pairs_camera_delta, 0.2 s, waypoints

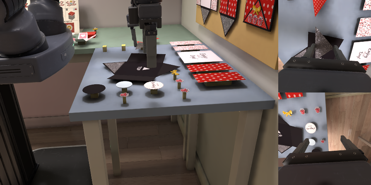R 25 -94 595, 4 90 43, 6 43 -90, 110. L 21 -206 999, 13 90 41, 99 -7 -14, 63. Camera 313, -4 -90 -43

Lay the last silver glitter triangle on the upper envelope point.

R: position x=+0 y=+0 z=+0 | L: position x=+27 y=+18 z=-41 rotation rx=-0.3 ry=+3.1 rz=-0.7 grip=-4
